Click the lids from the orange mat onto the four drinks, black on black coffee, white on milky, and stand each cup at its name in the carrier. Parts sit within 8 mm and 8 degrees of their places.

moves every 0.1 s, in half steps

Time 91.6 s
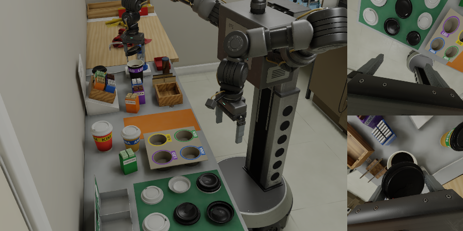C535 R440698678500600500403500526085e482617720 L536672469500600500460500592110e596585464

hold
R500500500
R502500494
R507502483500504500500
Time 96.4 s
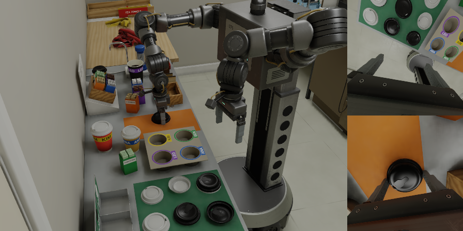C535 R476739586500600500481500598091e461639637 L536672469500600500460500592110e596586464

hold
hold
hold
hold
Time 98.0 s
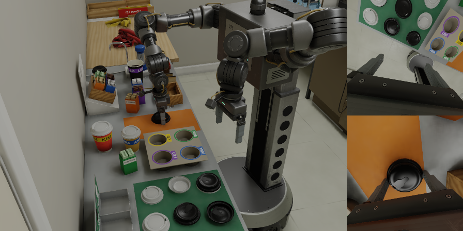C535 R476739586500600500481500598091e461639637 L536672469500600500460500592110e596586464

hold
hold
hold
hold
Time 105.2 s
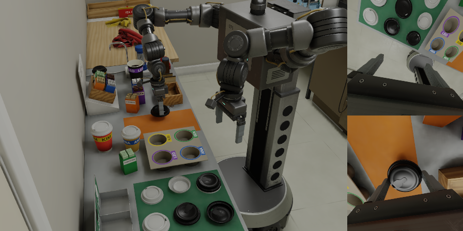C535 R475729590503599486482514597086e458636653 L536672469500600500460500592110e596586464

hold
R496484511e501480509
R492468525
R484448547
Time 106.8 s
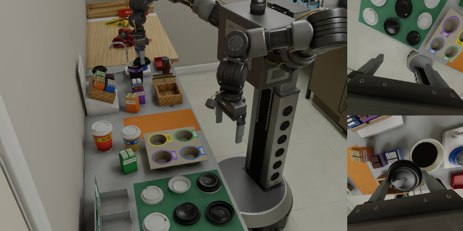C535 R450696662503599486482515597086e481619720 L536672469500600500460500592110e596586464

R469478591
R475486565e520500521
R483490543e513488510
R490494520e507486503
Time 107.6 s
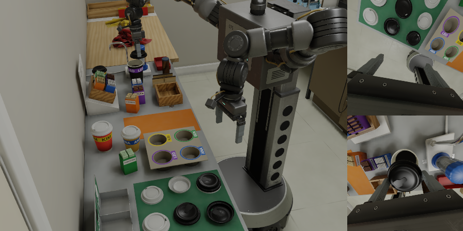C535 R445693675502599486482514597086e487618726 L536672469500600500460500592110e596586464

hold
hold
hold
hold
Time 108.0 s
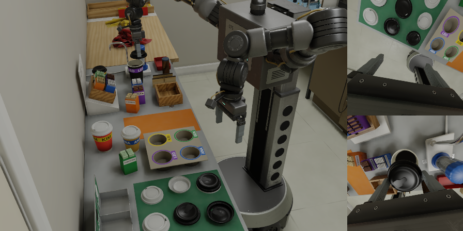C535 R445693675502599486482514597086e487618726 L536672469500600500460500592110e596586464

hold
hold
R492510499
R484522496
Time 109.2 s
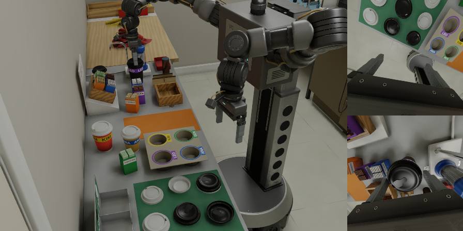C535 R440705673503599487482514597096e482621722 L537672469500600500460500592110e596586464

R500502500
hold
hold
hold
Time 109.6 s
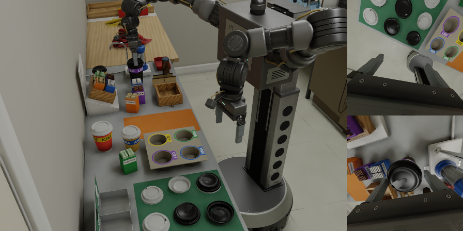C535 R440705674503599487482514597096e482621722 L536672469500600500460500592110e596586464

hold
hold
R500488500
R500476500502500501500
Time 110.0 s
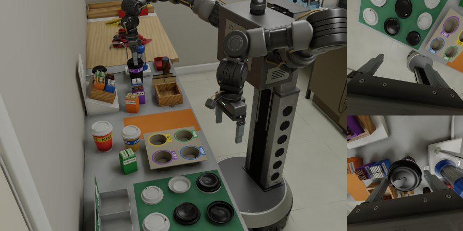C535 R440703674503599487482514597096e483621722 L536672469500600500460500592110e596586464

R501472496514500503500
R502476494526500506494
R501486496522500504500
R501496498510500502460
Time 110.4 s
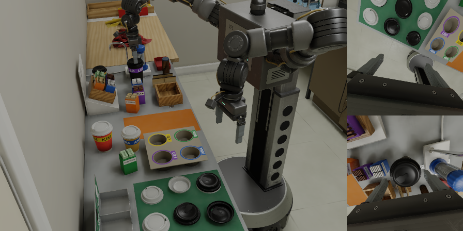C535 R440699673500600499482501598089e480617717 L536672469500600500460500592110e596586464

R499502502502500501460
R499504502500500500472
R499508502
R501512498
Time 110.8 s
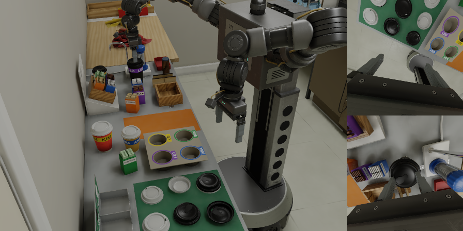C535 R440701673500600500482500598054e479617716 L536672470500600500460500592110e596586464

R501512498
R502512501
R502518501
R502522501
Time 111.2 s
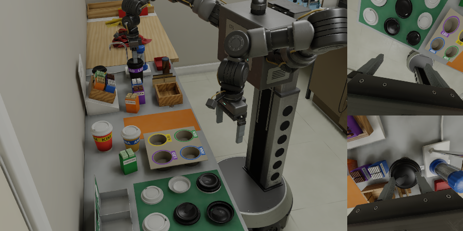C535 R440701673499600500482500598054e479617716 L537672469500600500460500592110e596586464

R502524501
Re500500500
hold
hold
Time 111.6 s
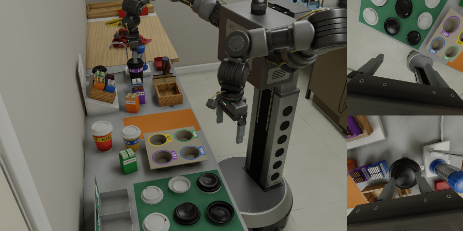C535 R440701673499600500482500598054e479616716 L537672469500600500460500592110e596586464

hold
R502518501
R502512501
R500506500
R500500500
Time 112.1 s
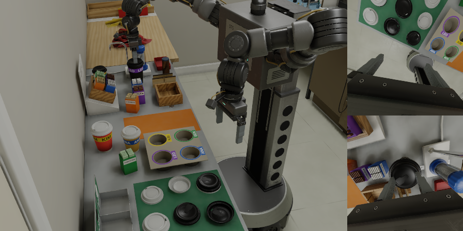C535 R440701673500600500482500598054e479616716 L537672469500600500460500592110e596586464

R502492501
R503484499500500500540
R501480498500500500540
R501480498500500500540
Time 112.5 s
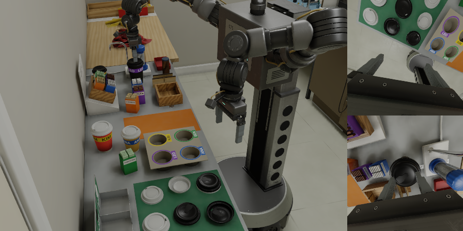C535 R440699673500600500482500598055e480615716 L536672469500600500460500592110e597586464

R500488500500500500540
R500496500500500500534
hold
R500500500
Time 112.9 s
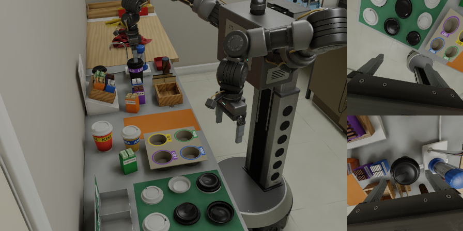C535 R440697673500600500482500598104e480615716 L536672469500600500460500592110e596586464

hold
hold
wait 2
R500514500
R500530500
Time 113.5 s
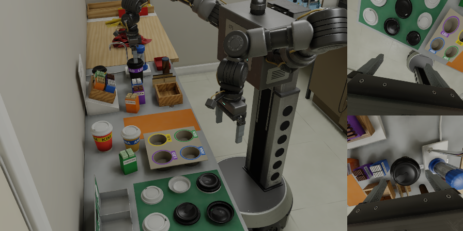C535 R440699673500600500482500598104e480615716 L536672469500600500460500592110e596586464

R499548502
R499558502
R499548502
R500530500
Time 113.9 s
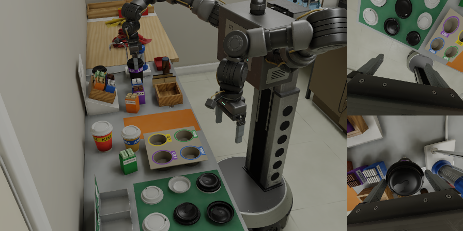C535 R440709673500600500482500598104e478620716 L536672469500600500460500592110e596586464

hold
R503504499
R500500500
R500500500500500500497
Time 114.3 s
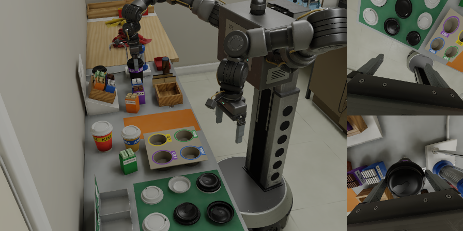C535 R440710673500600500482500598104e478621716 L536672469500600500460500592110e596586464

hold
hold
R500500500500500500497
hold
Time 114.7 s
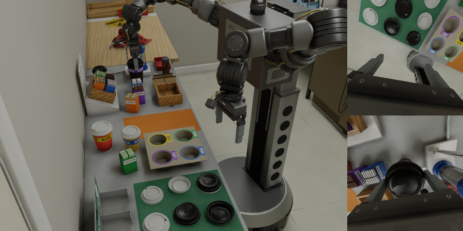C535 R440710673500600500482500598098e478621716 L536672469500600500460500592110e596586464

R500500500500500500497
hold
R500500500500500500497
hold
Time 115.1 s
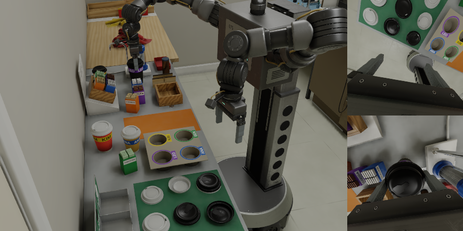C535 R440710673500600500482500598092e478621716 L536672469500600500460500592110e596586464

R500500500500500500497
hold
R500498500500500500497
R500498500500500500497
R500494500500500500497
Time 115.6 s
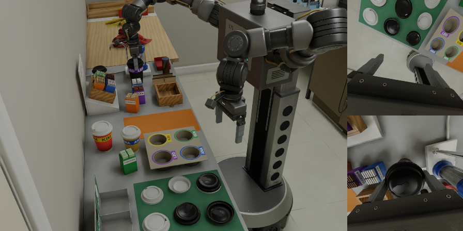C535 R440710673500600500482500598091e478621716 L536672469500600500460500592110e596586464

R500490500500500500497
R501482498500500500497
R501478498500500500497
R503474499499500502497
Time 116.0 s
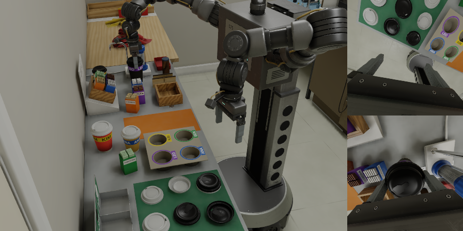C535 R440707673500600500482500598091e478620716 L536672469500600500460500592110e596586464

R502478501500500500497
R500486500500500500497
R500494500500500500497
R500498500500500500497
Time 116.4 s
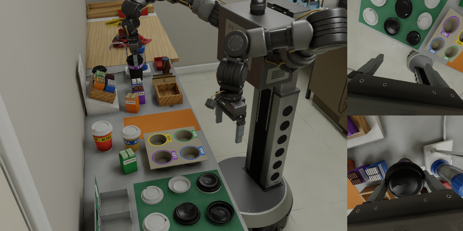C535 R440705673500600500482500598091e479619716 L536672469500600500460500592110e596586464

R500498500500500500497
R501496498
R501488496
R503480493
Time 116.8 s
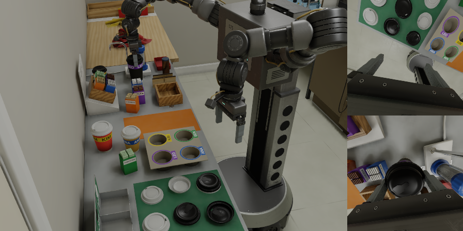C535 R440704673500600500482500598091e479618716 L536672469500600500460500592110e596586464

R505466487
R507452483e504468491
R508434475
R510424468e504448478
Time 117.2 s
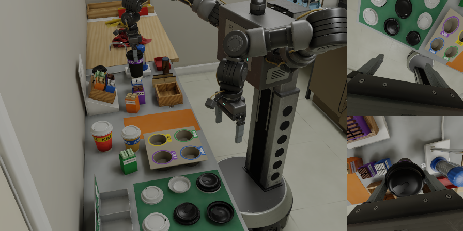C535 R441694669500600500482500598091e479613714 L536672469500600500460500592110e596586464

R514422448e500440466
R519432430e498432450
R524454411500498500500e492440439
R528478399e484456431
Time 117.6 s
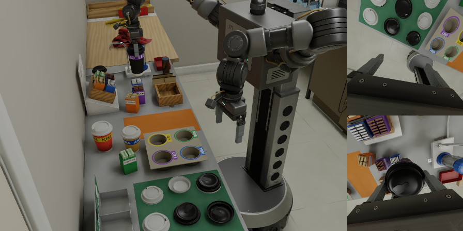C535 R445682654500600500481500598091e479601705 L536672469500600500460500592110e596586464

R531492394500498500500e476472424
R531496394e475480421
R529498393500498500500e476484418
R530496396e479486417
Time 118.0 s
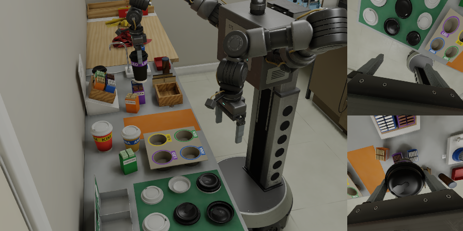C535 R451682632500600500480500598091e474596689 L536672469500600500460500592110e596586464

R530496402e484486419
R526496411e489488425
R519498428e492494437
R516496442e495496451
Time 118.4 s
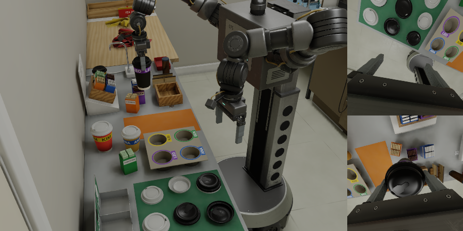C535 R456682615500600500480500598091e471594674 L536672469500600500460500592110e596586464

R512496459498498499500e497496464
R508496473
hold
R501498496
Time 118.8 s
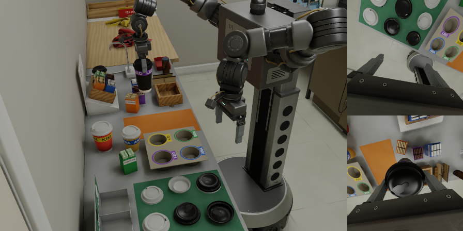C535 R457682610501600500479500598091e470593668 L536672469500600500460500592110e596586464

hold
hold
hold
hold
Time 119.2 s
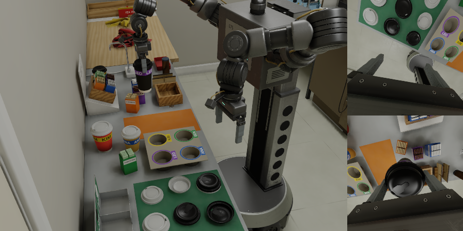C535 R457682610500600500479500598091e470593668 L536672469500600500460500592110e596586464

B501500502
B502500504
B502500506
B503500508
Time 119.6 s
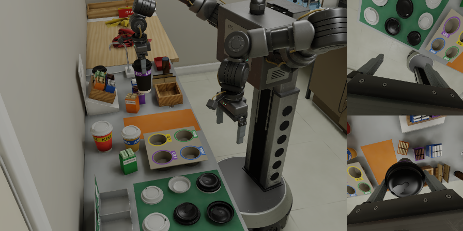C535 R456682608501600500478500598091e469593667 L537672468500600500459500591110e597586464

B504500510
B505500512
B505500513
B506500514
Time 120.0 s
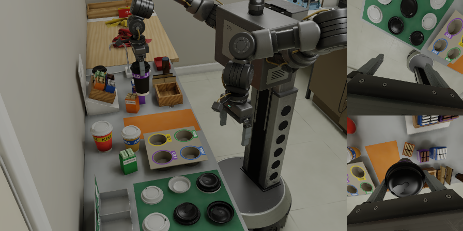C535 R454682602500600500474500597091e465593662 L541672465500600500456500590110e600586463

B506500515
B506500515
B507500516
B507500517
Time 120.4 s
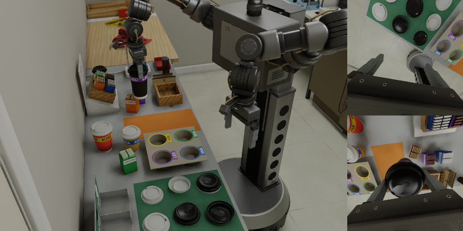C535 R452682595500600500470500595091e460593654 L545672462500600500451500587110e605586462

B507500518
B507500517
B508500517
B507500517
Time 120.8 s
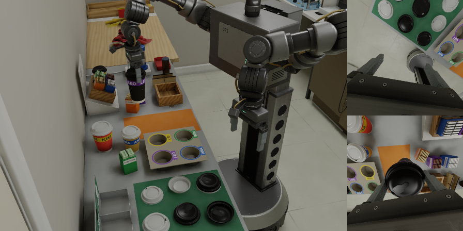C535 R450682586500600500465500594091e455593646 L550672458500600500447500585110e609586462

B506500516
B506500514
B506500513
B505500513
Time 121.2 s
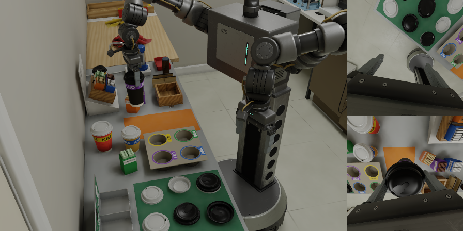C535 R449682578501600500461500592091e451593639 L554672455500600500443500582110e613586461

B505500511
B504500509
B503500507
B502500506
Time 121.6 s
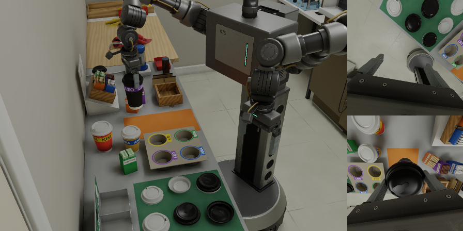C535 R448682574501600500458500591091e449593634 L556672453500600500441500581110e616586461

hold
B501500502
B504500509
B509500522
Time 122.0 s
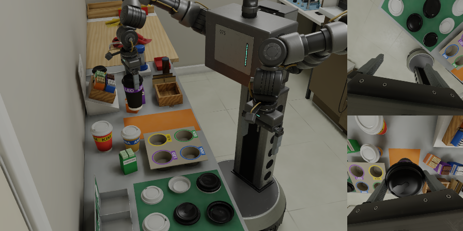C535 R448682571500600499456501590091e448593631 L559672453500600500439500580110e617586461

R501498496 B512500530
L502504494 B511500525
B505500512
R500496504 L500496504
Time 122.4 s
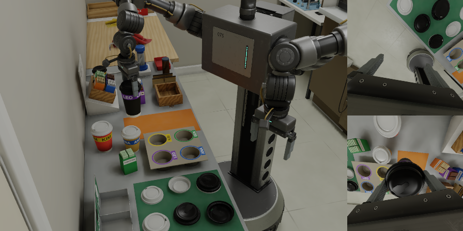C535 R447682559501600500451500587091e443593619 L565673448500600501435500576110e624586461

hold
hold
hold
hold
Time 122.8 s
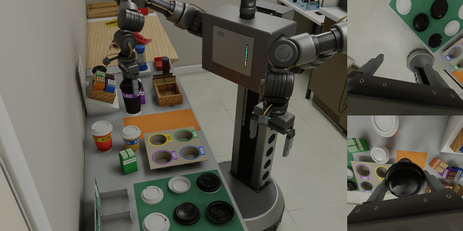C535 R447682560501600500451501587091e443593620 L564672449500600500435500576110e624586461

hold
hold
hold
hold
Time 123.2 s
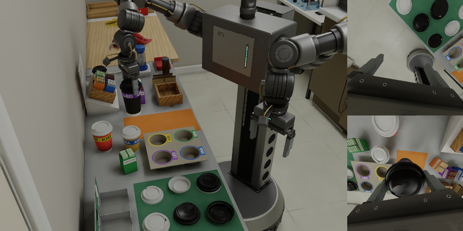C535 R447682561501600500451501587091e443593620 L565672449500600500435500576110e624586461

L501502498
L501500498
hold
hold
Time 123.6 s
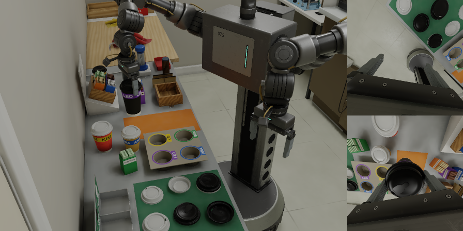C535 R447682560501600500451500587091e443593620 L565672449500600500435500576110e624586461

hold
hold
hold
R505494493
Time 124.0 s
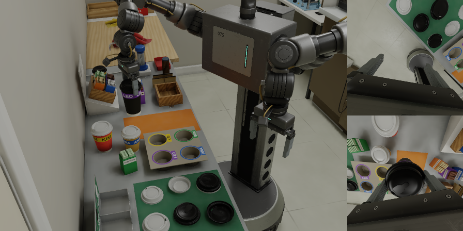C535 R447682560501600500451500587091e443593620 L565672449500600500435500576110e624586461

R510492485
R519488473
R526486461
R536486445
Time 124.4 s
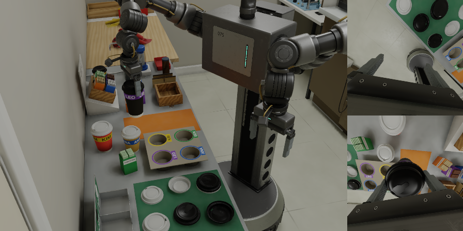C535 R451680554501600500451500587091e445592615 L564672449500600500435500576110e624586461

R544488431
R550490421500498500500
R555492414
R559494409e550496410
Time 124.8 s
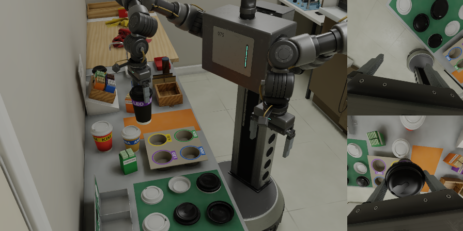C535 R461678538501600500450500587091e451592599 L565672449500600500435500576110e624586461

R559500409e556500412
R559506409499498502500
R558510411
R554512416
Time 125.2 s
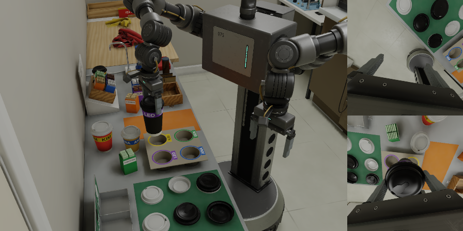C535 R473680519500600500450500586091e462594581 L565672449500600500435500576110e624586462

R548514426
R538518440
R530518451
R522522466
